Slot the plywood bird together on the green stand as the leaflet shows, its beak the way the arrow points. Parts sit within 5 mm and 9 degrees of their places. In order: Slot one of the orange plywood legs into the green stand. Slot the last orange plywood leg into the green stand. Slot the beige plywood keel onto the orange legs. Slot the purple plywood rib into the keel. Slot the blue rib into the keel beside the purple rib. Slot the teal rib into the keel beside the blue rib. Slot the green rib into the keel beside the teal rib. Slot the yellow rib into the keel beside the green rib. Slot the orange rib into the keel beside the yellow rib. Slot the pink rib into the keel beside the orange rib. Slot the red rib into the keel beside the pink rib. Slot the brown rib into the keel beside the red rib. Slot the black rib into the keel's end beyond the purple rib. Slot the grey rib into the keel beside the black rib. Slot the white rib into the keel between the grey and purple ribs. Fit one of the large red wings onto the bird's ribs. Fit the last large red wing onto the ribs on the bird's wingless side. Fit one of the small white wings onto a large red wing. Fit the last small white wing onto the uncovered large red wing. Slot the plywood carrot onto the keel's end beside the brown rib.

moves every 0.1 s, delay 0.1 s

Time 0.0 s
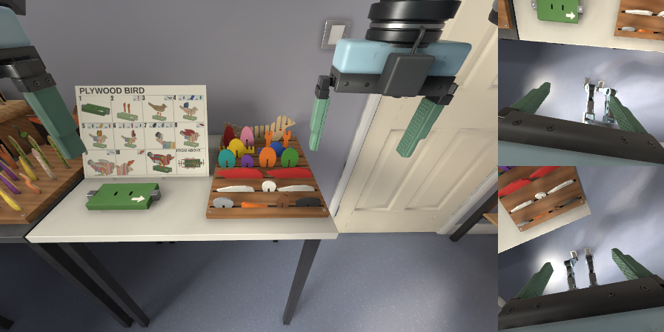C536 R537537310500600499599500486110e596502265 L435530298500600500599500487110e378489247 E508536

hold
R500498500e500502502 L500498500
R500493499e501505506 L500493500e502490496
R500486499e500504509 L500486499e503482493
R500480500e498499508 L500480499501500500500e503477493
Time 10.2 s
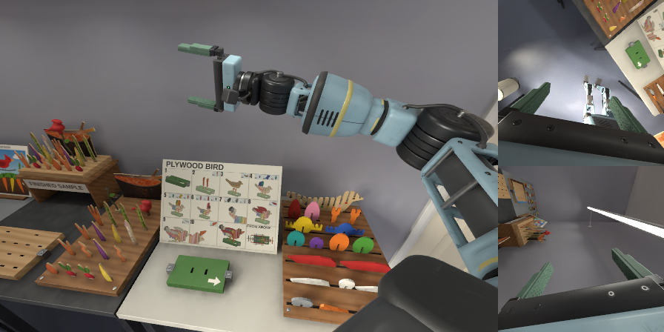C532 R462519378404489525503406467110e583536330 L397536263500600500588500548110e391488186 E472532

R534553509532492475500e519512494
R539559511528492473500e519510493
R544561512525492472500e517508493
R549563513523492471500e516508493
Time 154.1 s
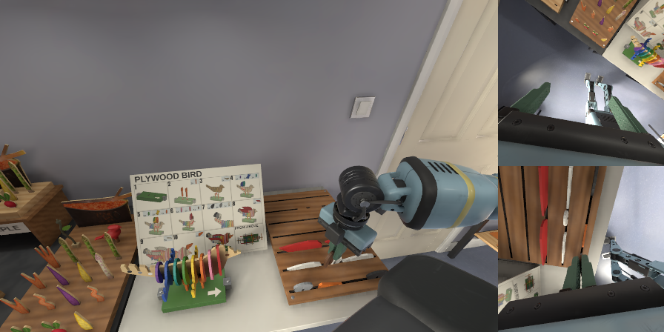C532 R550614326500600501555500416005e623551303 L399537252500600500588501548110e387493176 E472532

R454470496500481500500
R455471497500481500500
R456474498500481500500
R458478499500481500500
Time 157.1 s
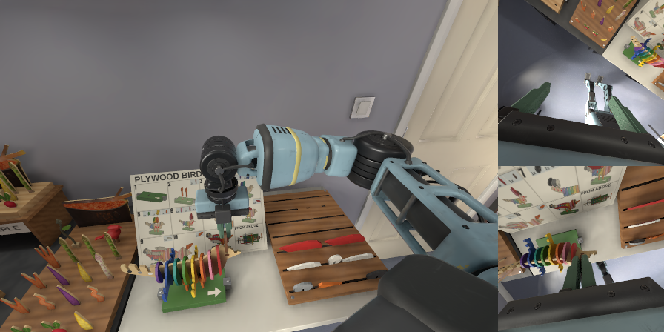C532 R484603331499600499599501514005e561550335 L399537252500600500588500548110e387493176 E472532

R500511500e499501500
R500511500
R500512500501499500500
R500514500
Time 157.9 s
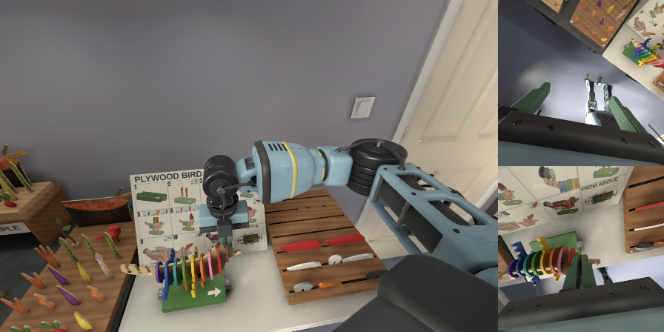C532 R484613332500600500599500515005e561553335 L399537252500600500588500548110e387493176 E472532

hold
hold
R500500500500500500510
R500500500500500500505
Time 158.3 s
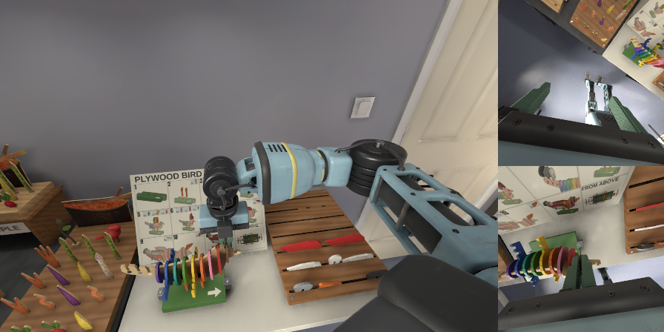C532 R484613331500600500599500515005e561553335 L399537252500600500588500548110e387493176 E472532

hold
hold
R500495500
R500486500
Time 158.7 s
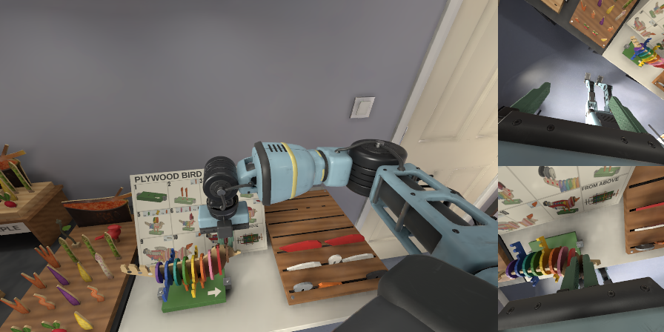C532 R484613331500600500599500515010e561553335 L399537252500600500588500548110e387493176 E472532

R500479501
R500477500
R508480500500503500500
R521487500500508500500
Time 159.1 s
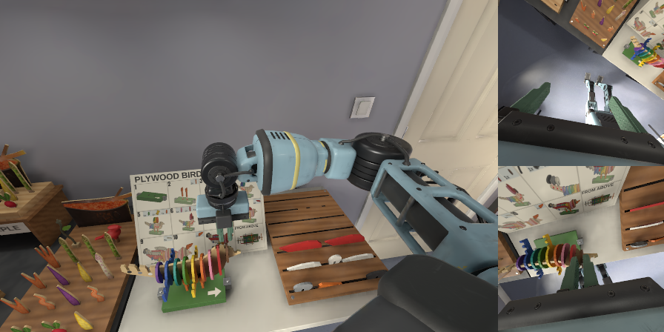C532 R484604331499600500599501515010e561550335 L399537252500600500588500548110e387493176 E472532

R533496500500513500500
R541503501500517500500
R545509501500518500518
R546512500500518500500
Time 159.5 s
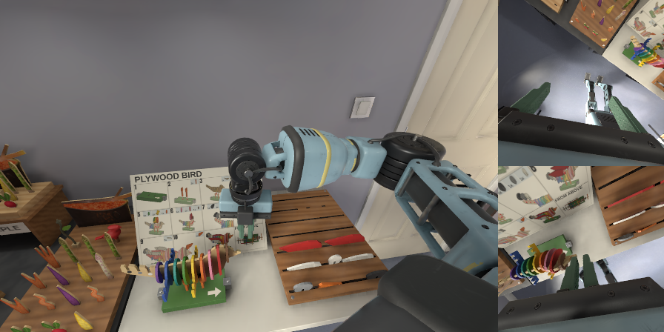C532 R499603332499600501600501494010e574549333 L399537252500600500588500548110e387493176 E472532

R546513499500518499500
R546514500500518499500e543502482
R545514500499518500500e542501479
R545514500499518500500
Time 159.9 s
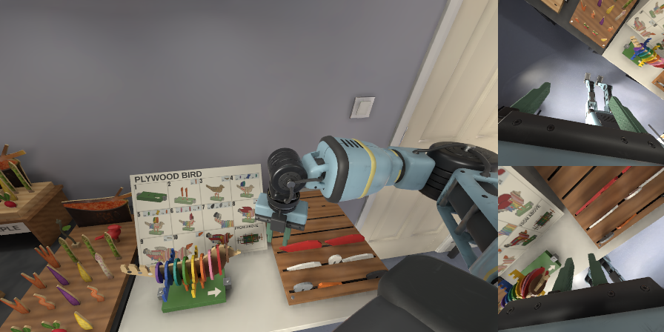C532 R519609331500600501594500467028e593551326 L399537252500600500588500548110e387493176 E472532

R546513500500518500500
R546514500500518500500
R546514500500518499500
R545514500500518499500
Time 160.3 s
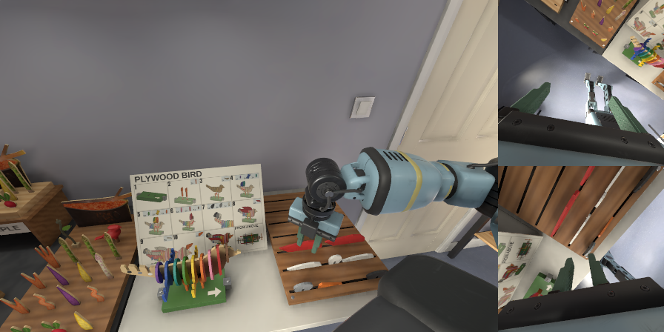C532 R539615331500600500582500443028e611552315 L399537252500600500588500548110e387493176 E472532

R545513501500518500500
R545513500500518500500
R546514500500518500500
R545514500500518500500
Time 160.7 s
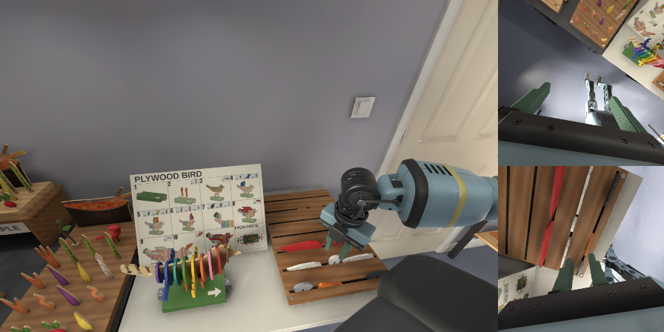C532 R559621332500600500563500423028e625552300 L399537252500600500588500548110e387493176 E472532

R545514500500518499500
R545514500500518499500e515497470
R545514500500518500500e513498470
R544516500500517500500e510497474
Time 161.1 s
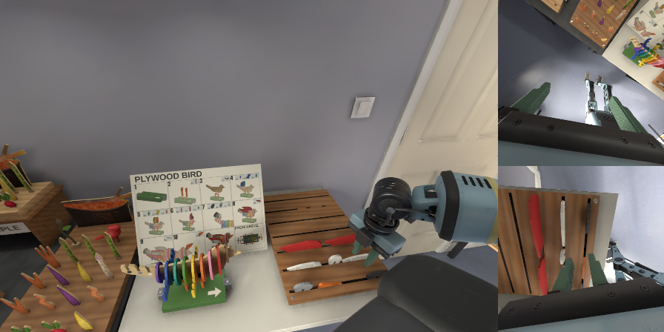C532 R579627332501600500540500408028e633550286 L399537252500600500588500548110e387493176 E472532

R540517500500516500500e507496480
R534517500500513500500e505498485
R524516500500510500500
R514515500
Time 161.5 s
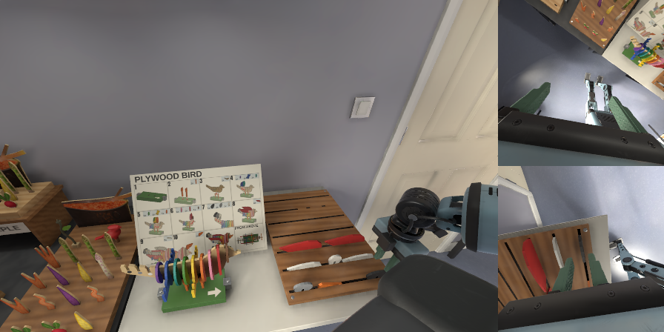C532 R595635332500600500519500402028e637548276 L399537252500600500588500548110e387493176 E472532

R506511501500502500500
R502507500
R500503500
R499502500
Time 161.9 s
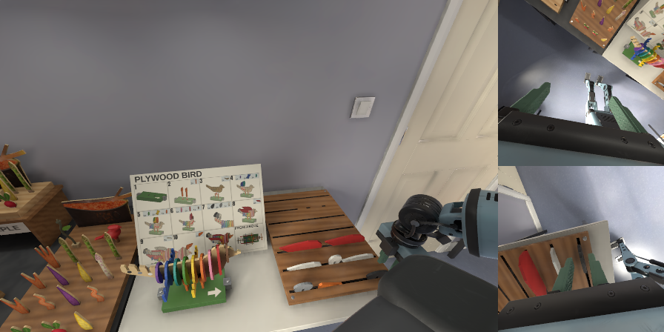C532 R597639332500600500515499401028e637548276 L399537252500600500588500548110e387493176 E472532

hold
hold
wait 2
R501506500
R501512500
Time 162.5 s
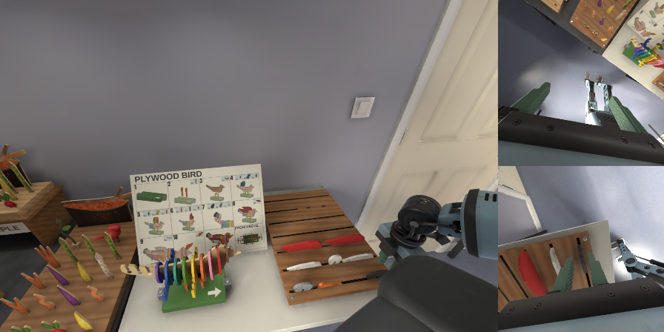C532 R597639332500600500515500401028e637548277 L399537252500600500588500548110e387493176 E472532

R501514500
R501513500500501499500
R500510500
R500506500500500500500
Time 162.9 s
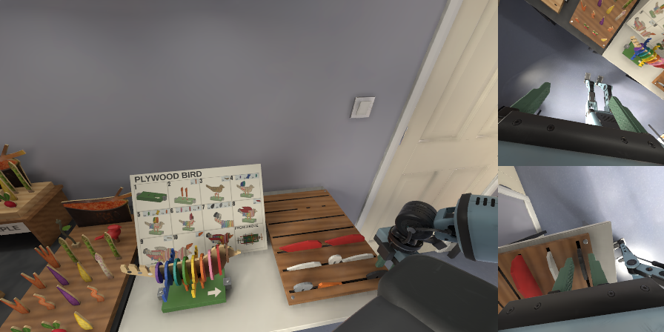C532 R598645332501600499515499401028e636549279 L399537252500600500588500548110e387493176 E472532

R500503500
R500502500
hold
hold
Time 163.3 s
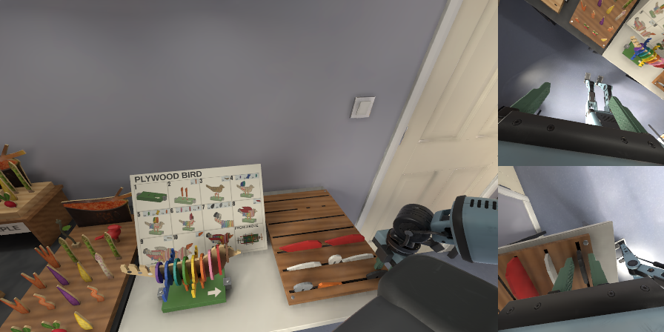C532 R598646332501600499515499401028e635549280 L399537252500600500588500548110e387493176 E472532

R500500500500500500472
hold
hold
hold
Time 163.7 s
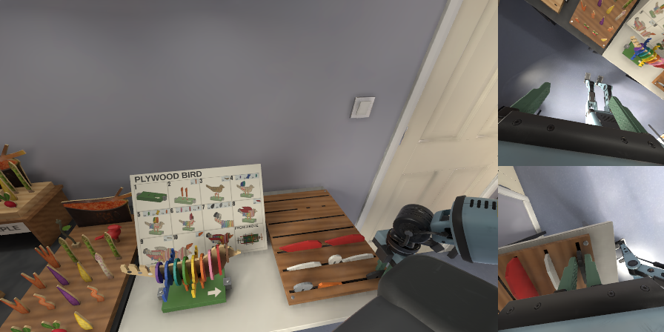C532 R598647332501600499515499401008e635549280 L399537252500600500588500548110e387493176 E472532

R500499500
R500494500
R500489500
R500485500
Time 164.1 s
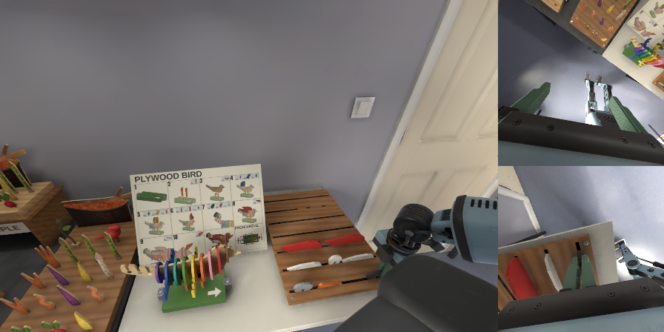C532 R598646332501600499515499401005e636549280 L399537252500600500588500548110e387493176 E472532

R498482499
R491476499500498500500e503501491
R482470498500496500500
R469469496500493500500
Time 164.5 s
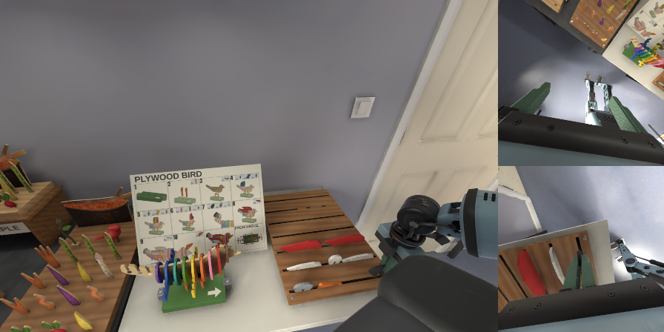C532 R596637331501600500516500401005e637548276 L399537252500600500588500548110e387493176 E472532

R458471495499490500500
R452475495499489500500
R450479495500489500500
R449482494500489500500
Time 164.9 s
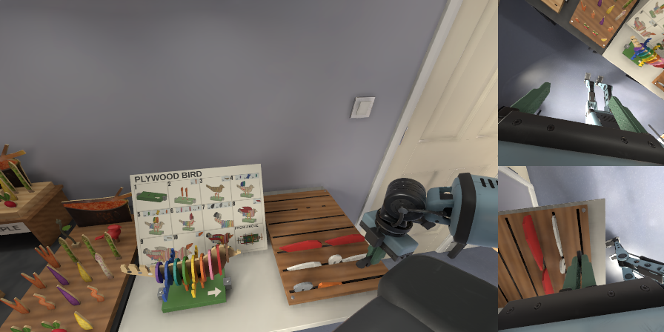C532 R579625329501600499529499404005e635549282 L399537252500600500588500548110e387493176 E472532

R449483494500489500500
R448484494500488500500
R448484494500488500500
R448484494500488501500
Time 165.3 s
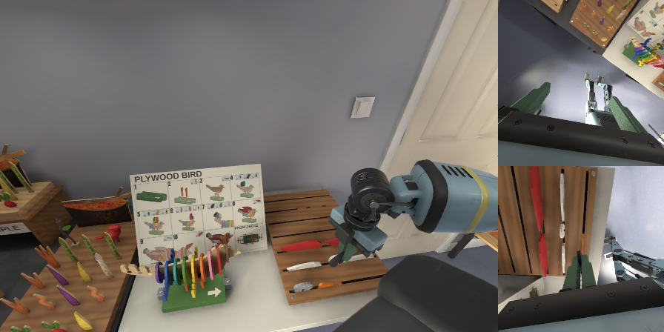C532 R557617327501600500545499411005e627551298 L399537252500600500588501548110e387493176 E472532

R448484494500488501500e463499541
R448484494500489500500e458496541
R448483494500489500500e454495538
R448484494499488500500
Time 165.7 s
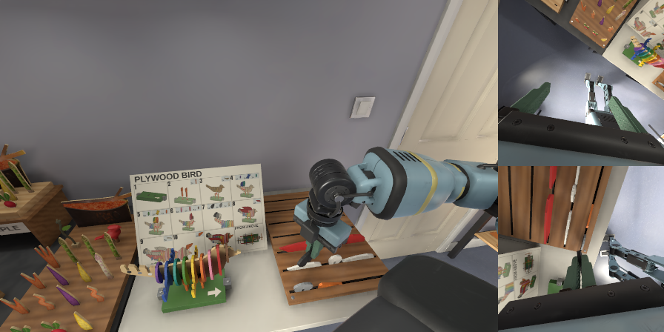C532 R535610324501600500560500420005e610551316 L399537252499600500588501548110e387493176 E472532

R448483494500488501500
R448484493500489501500
R448484493500488500500
R448485495500488500500e446490516
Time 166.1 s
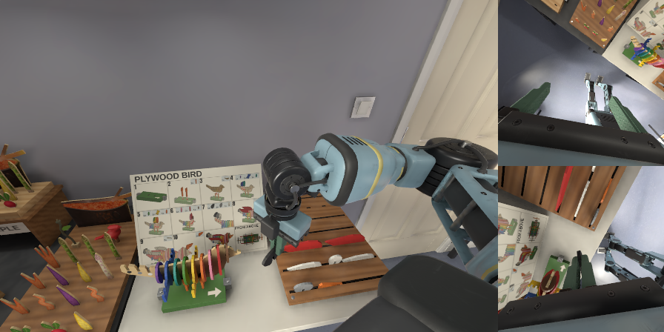C532 R512603321501600500573499432005e588549329 L399537252499600500588501548110e387493176 E472532

R448485495500488501500e447489511
R448487496500487501500e446491507
R447489497500486500500
R447490498500485501500
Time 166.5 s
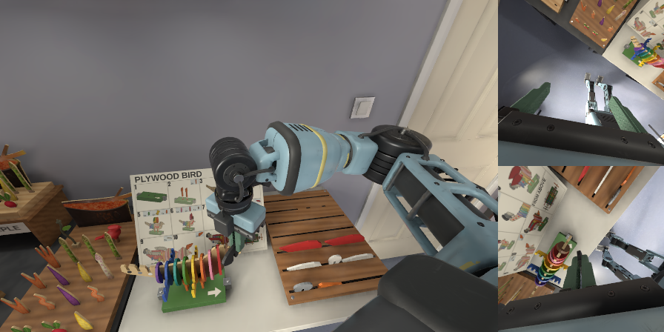C532 R489597319501600500585499447005e564546334 L399537252500600500588501548110e387493176 E472532

R447492499500485501500
R446494501500484501500
R446495502501483501500
R446497503501483500500
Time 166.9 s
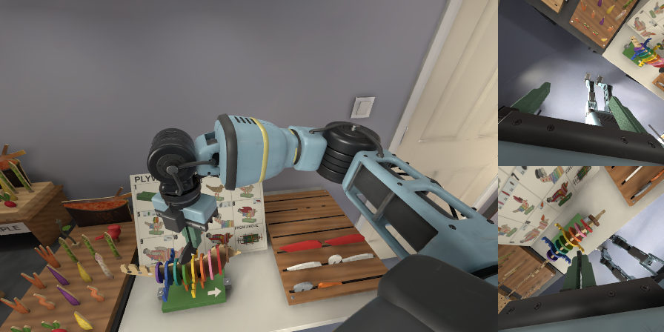C532 R466593319501600500595499468005e540544333 L399537252499600500588501548110e387493176 E472532

R446499505501482500500
R446503505500482501500
R447508505500482501500
R454514505501484501500
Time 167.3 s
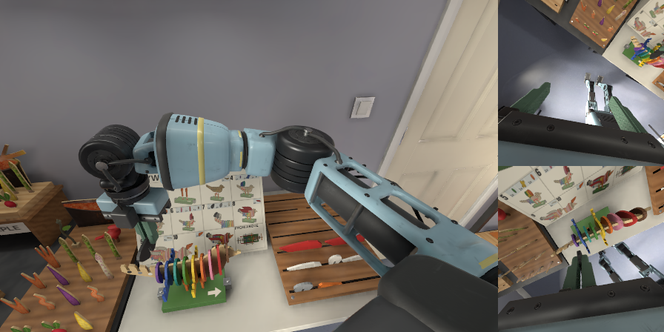C532 R442592320501600500600499494005e518544325 L399537252500600500588501548110e387493176 E472532

R462519505501487501500
R475521504500491501500
R487521503501495500500
R495518503
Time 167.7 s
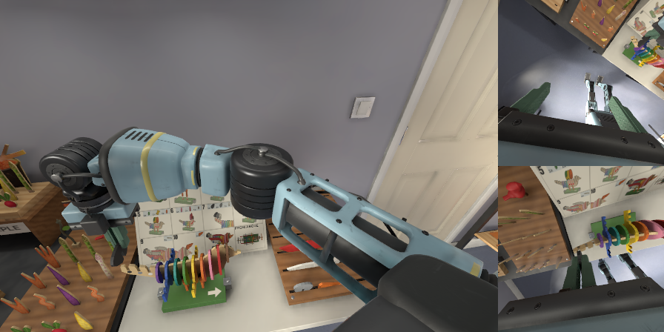C532 R425599322500600500599500514005e502547314 L399537252500600500588501548110e388493176 E472532

R499514501
R500508501
R500505500
R500503500
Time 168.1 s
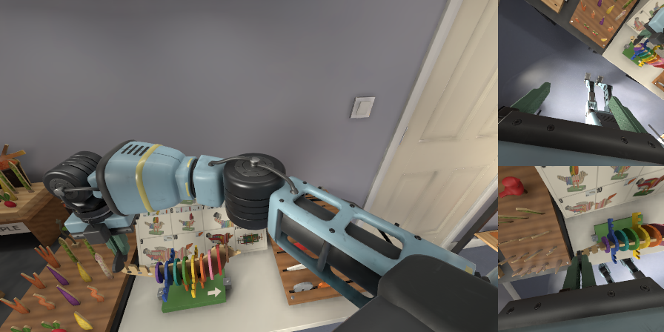C532 R424605322500600501599500515005e500550312 L399537252500600500588500548110e387493176 E472532

hold
hold
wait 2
R501505502499500500500
R501510504499501501500
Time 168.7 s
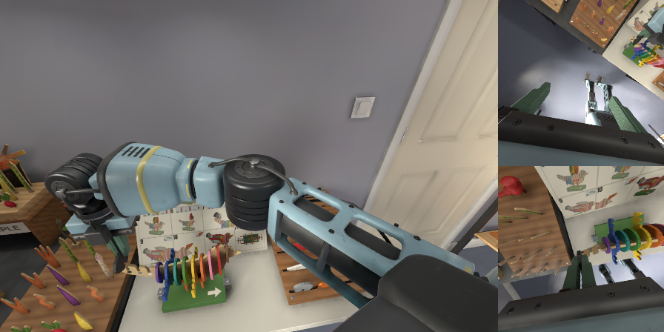C532 R424606322500600501599500515005e500551312 L399537252500600500588500548110e387493176 E472532

R500513503499501501500
R500512501
R500511499
R500509499
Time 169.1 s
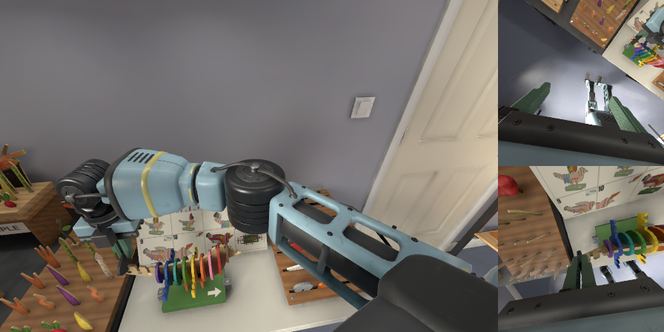C532 R424611323499600500599501514005e501553312 L399537252500600500588500548110e387493176 E472532

R500508500
R500508500
R500508499
R500507499500499500500
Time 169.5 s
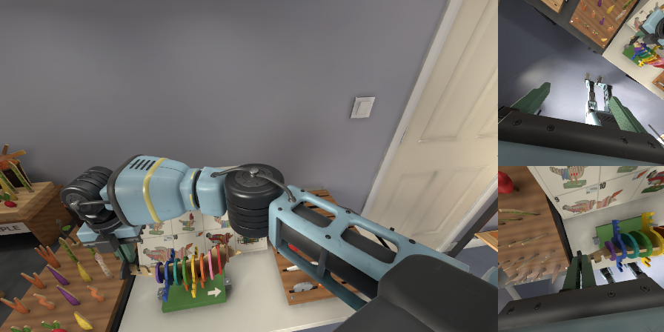C532 R424615323499600500599501514005e501555312 L399537252500600500588500548110e387493176 E472532

R500505499501499500500
R500504499
hold
R500501499
